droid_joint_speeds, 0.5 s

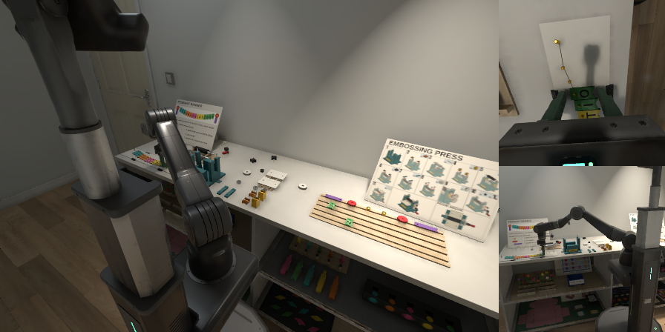R joints -64 69 33 0 77 155, 433 629 27, 0 0 -100, -100 1 0, 57. Torso joints 401. Base. Camera -311 -365 654, 75 45 -49, 52 -85 1

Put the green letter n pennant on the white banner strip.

[0.09, -0.44, 0.43, 0.00, 0.02, -0.09, 0.48, 0.000, 0.000, 0.000, 0.000]
